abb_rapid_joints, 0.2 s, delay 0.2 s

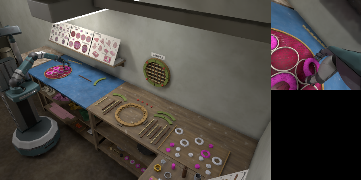R joints -99 53 70 20 0, -66 714 46, 0 0 -100, -15 99 0, 66, tips 15 6 124, 24 86 125, 7 87 125. Torso joints 514. Base. Camera 2134 -620 1393, -49 64 -59, 80 60 -1
MoveAbsJ [-98.8,52.7,69.9,20.4,-0.1], vmax, fine, tool0;
g_MoveTo 65.8;
Set_thumb [15.3,6.0,124.3];
Set_index [24.3,86.1,125.1];
Set_middle [6.9,87.4,125.1];
Set_torso [514.1];
Set_base [0.0,0.0,0.0];

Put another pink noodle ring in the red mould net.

MoveAbsJ [-99.6,53.0,72.3,17.8,0.2], vmax, fine, tool0;
g_MoveTo 51.0;
Set_thumb [16.1,17.1,124.3];
Set_index [23.8,79.6,125.0];
Set_middle [6.7,83.7,124.9];
